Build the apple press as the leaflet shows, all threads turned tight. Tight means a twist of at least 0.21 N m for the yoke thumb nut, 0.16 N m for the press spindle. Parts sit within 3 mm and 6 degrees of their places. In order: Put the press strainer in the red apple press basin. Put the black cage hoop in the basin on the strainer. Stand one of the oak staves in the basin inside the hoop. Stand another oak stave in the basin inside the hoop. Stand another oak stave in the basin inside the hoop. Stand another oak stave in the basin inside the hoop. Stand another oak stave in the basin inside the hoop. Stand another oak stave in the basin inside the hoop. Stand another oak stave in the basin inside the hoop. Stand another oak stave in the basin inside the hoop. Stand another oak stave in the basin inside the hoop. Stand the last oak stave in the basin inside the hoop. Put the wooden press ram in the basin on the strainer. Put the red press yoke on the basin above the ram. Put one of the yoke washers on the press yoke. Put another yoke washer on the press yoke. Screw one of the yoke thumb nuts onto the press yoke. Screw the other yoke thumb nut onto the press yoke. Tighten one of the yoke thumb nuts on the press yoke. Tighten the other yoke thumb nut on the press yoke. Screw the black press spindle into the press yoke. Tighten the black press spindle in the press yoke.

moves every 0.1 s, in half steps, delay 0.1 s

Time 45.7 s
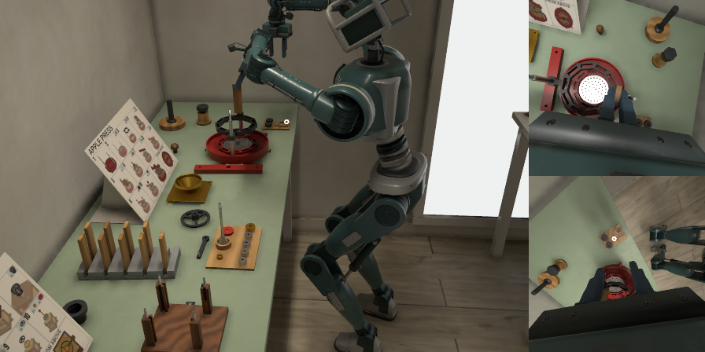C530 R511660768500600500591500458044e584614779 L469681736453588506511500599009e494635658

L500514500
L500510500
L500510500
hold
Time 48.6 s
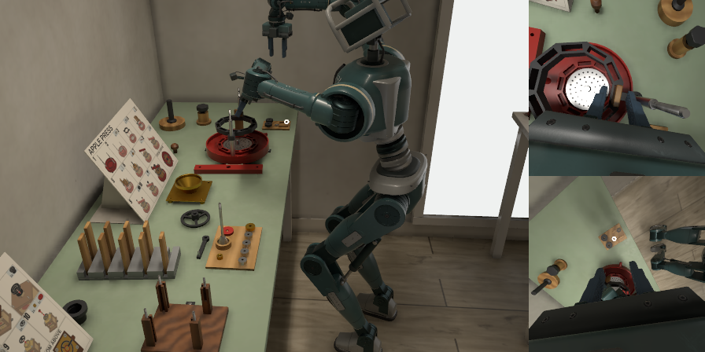C530 R511660768500600500591500458044e584614779 L469707736453588506512499599034e491647658

L500456500
L493434485501500497500
L481424460499500491500
L471426433497500485500
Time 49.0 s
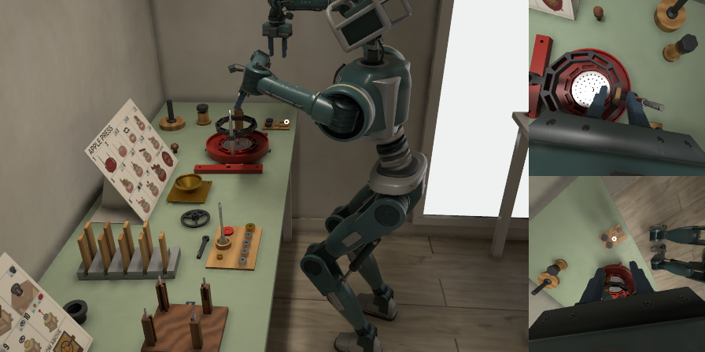C530 R511660768500600500591500458044e584614779 L468697734455589507512499599034e491643656

L465432416497500481500
L462440408496500479500
L461442406497500476500
L461444406495500474500
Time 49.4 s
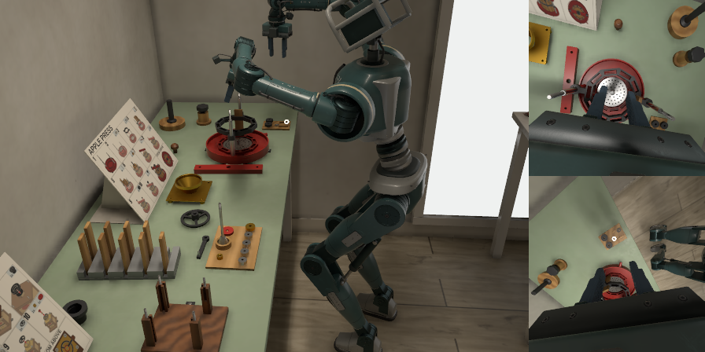C530 R511660768500600500591500458044e584614779 L460683716468595505512499599034e486637641

L461446406495500474500
L461448406497500476500
L460446404497498476500
L459448407496498479500
